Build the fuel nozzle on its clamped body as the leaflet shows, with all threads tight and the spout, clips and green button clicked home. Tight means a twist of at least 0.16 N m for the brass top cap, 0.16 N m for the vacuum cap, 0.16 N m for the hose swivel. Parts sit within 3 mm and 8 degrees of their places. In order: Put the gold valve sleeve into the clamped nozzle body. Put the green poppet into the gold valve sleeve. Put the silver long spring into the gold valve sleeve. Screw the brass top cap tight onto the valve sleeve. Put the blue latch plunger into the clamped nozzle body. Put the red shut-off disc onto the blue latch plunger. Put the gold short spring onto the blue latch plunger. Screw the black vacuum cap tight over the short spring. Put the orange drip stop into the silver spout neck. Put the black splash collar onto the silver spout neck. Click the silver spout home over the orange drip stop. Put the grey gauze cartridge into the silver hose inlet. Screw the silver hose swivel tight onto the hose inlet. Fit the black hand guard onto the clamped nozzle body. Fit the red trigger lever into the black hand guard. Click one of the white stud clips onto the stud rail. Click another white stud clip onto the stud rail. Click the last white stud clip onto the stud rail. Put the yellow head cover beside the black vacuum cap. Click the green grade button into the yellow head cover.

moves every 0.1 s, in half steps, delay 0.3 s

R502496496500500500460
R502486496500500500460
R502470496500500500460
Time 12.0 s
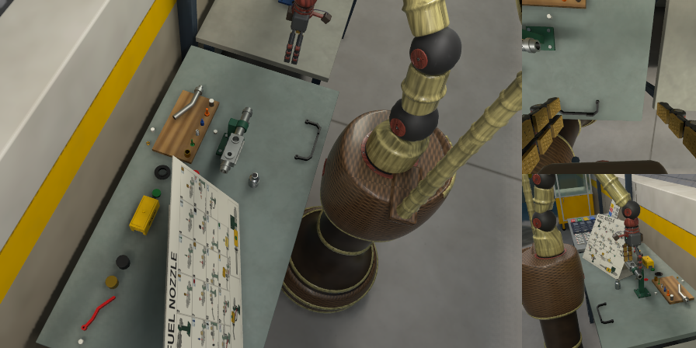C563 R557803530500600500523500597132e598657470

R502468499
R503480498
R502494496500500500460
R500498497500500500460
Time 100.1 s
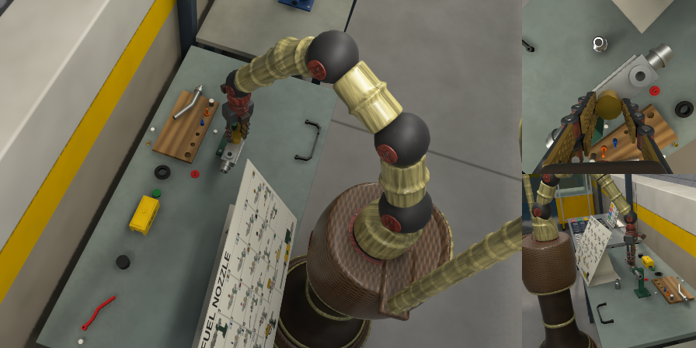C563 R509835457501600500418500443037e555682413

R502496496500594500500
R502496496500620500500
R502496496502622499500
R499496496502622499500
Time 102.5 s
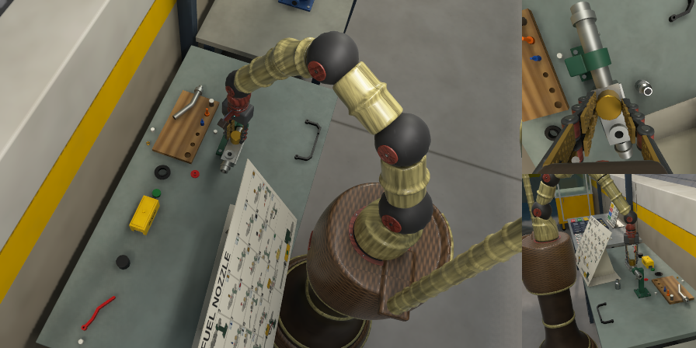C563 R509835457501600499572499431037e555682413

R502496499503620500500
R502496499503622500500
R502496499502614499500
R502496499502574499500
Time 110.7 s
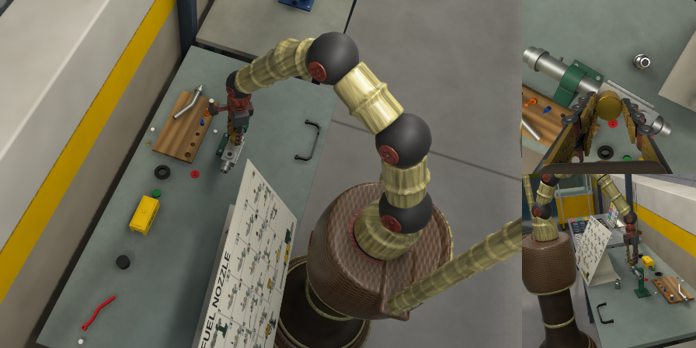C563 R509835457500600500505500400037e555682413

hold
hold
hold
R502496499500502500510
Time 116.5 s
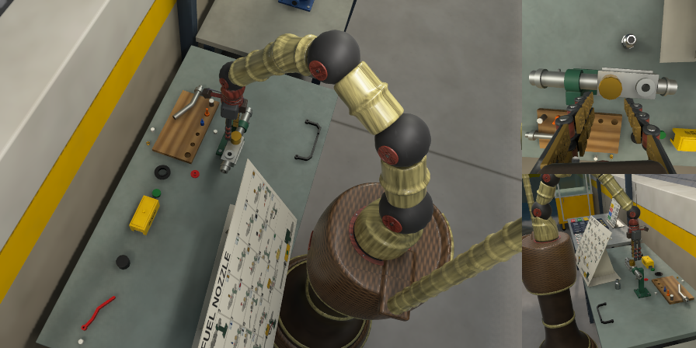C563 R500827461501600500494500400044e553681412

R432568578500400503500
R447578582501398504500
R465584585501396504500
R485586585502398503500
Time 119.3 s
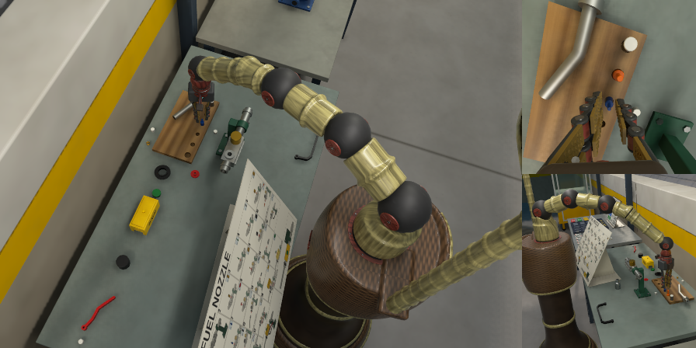C563 R477874500500600500600500503020e537743437

hold
R502496496
hold
hold
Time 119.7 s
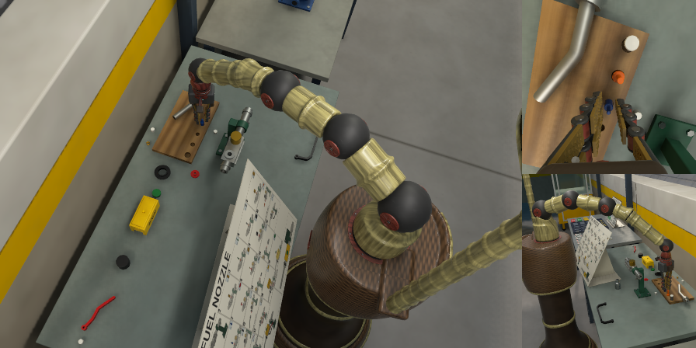C563 R477875500500600500600500503019e537745438

hold
hold
hold
hold
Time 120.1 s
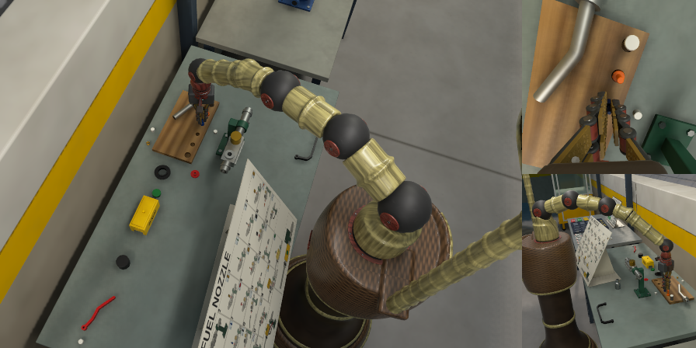C563 R477876500500600500600500503005e537745438

hold
R503486498
R502476496
R504456495
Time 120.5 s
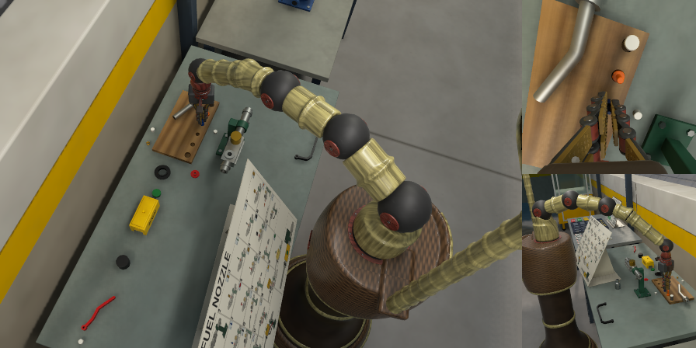C563 R477876500500600500600500503004e537745438

R505440486500498500500
R513426467500492500500
R520418444500486500500
R530414421500478500500
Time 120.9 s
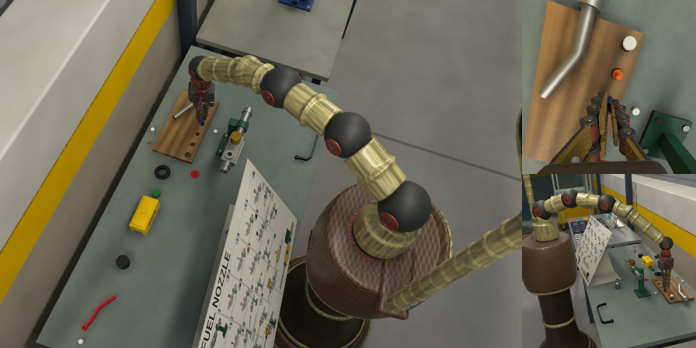C563 R478869499500600500600500503004e538738437

R533412409499470498500
R535414402499458498500
R537416401499446498500
R537416401498438497500
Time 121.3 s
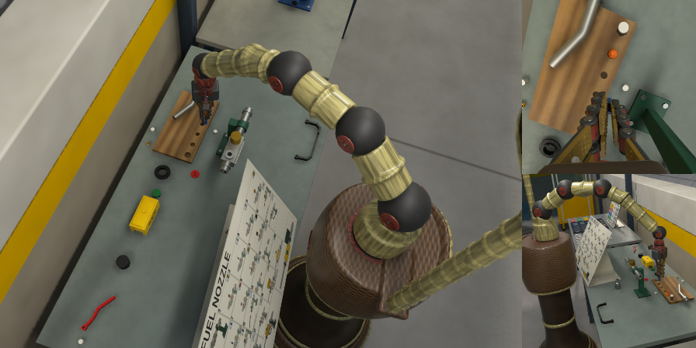C563 R483853486499600501598501518004e541713429

R539418401498434497500
R541422400498430497500
R545428399499426498500
R548436399499424498500
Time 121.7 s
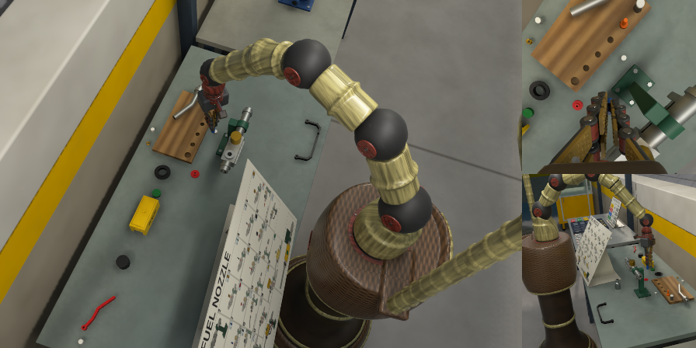C563 R491836467499600501584500555004e547691417

R547448408499428498500
R537474431498444497500
R523496454498462497500
R511512479496480498500
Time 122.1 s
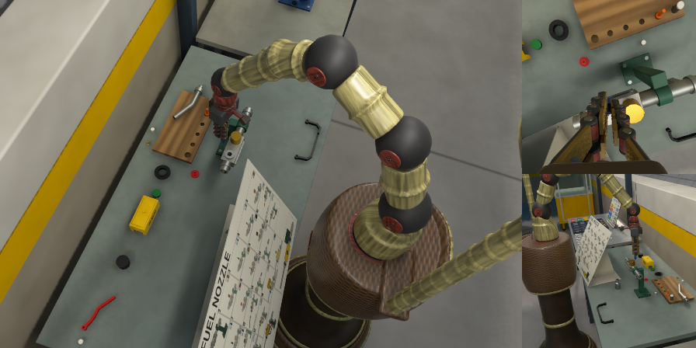C563 R500824448499600501546499589004e555675404

R502514493
R502508499
hold
hold
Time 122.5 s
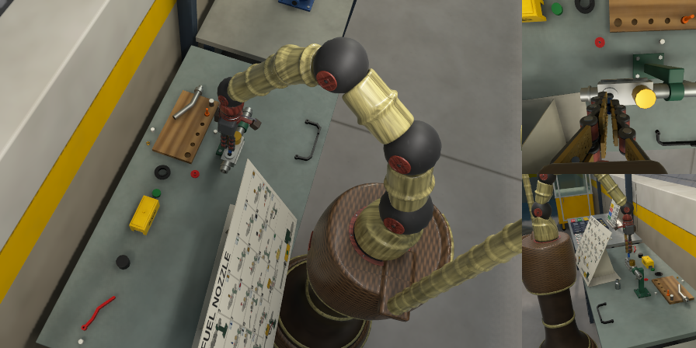C563 R503825442500600499530501595004e556674402

hold
R502496499
hold
hold
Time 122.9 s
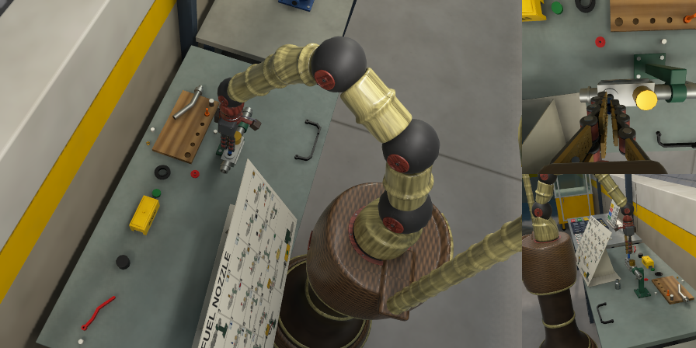C563 R504826442500600499530501595004e556674402

R500498500
hold
hold
hold
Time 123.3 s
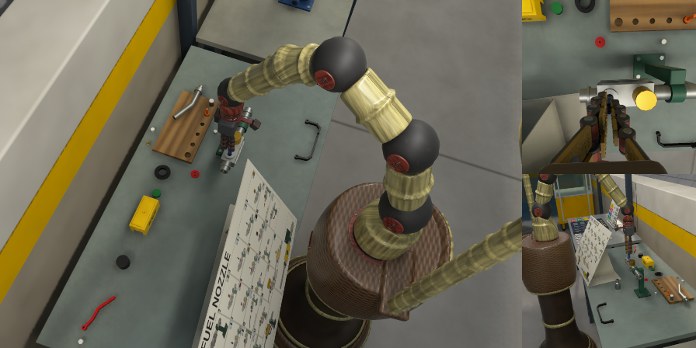C563 R503826442500600499530501595004e556674402

R503504498503500500500
R503512498
R502516496503500500500
R500514497
R500512497
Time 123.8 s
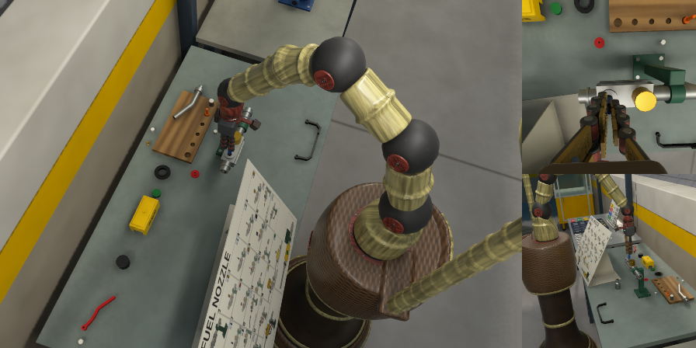C563 R503827442500600500530500595004e555675402

R502510499
R503506498
R503500498
hold
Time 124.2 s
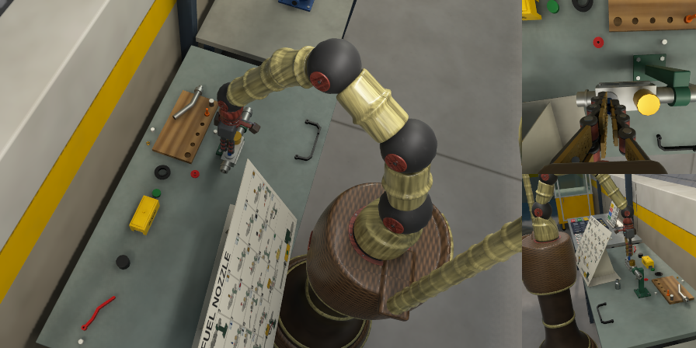C563 R503830442500600501530499595004e554677403

hold
hold
hold
R502496496
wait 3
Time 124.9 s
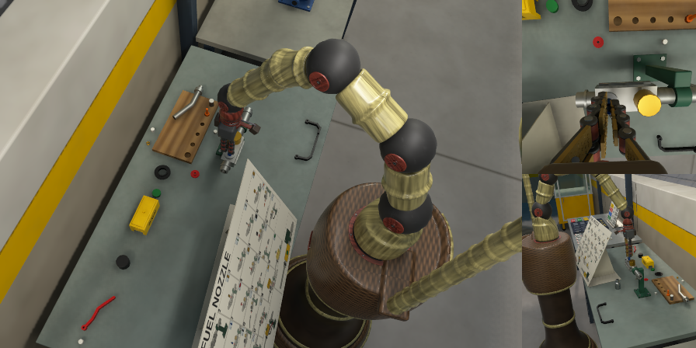C563 R503831442500600501530499595004e554677403

R503508498
R502522499
R503528498
R500524497500500500510
R500512497500500500509
hold
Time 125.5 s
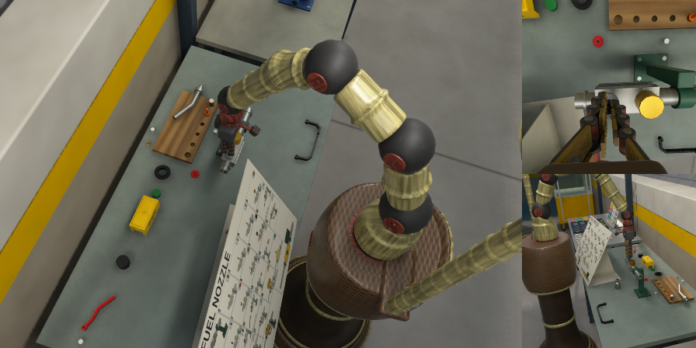C563 R503835442500600501530499595004e552680404

R503498498
hold
hold
hold
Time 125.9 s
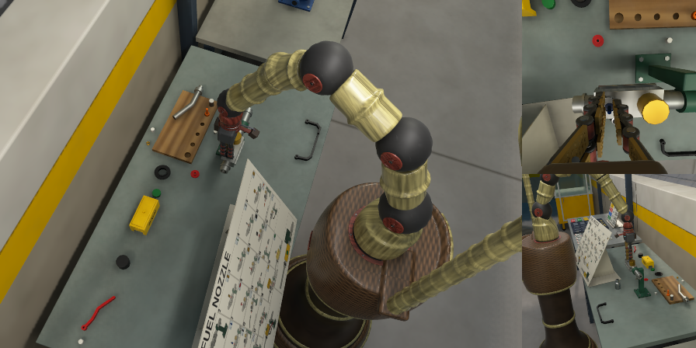C563 R503837442500600501530499595016e551681405

hold
R500486497
R496478498500502500512
R477474503500514500500
R455486507500530500500
R427520514500550500500
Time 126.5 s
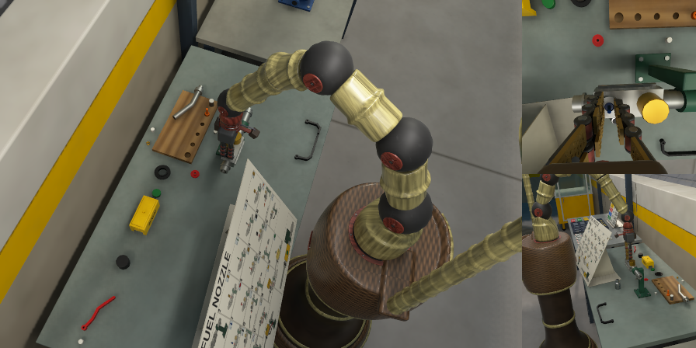C563 R504836442500600501530499595015e552681405

R410562514500564500500
R413596512498560501500
R428616505500546503500
R446624502501532504500
